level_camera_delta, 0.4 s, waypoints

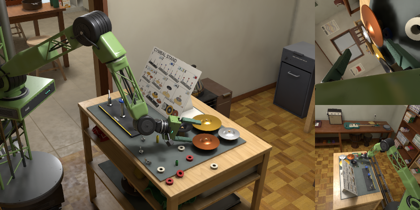R 171 957 1411, 93 29 21, -32 94 11, 100. Base. Camera 1805, 0 50 87, 100 0 0

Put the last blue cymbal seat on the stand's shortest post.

R530510507500500500500 B500500500
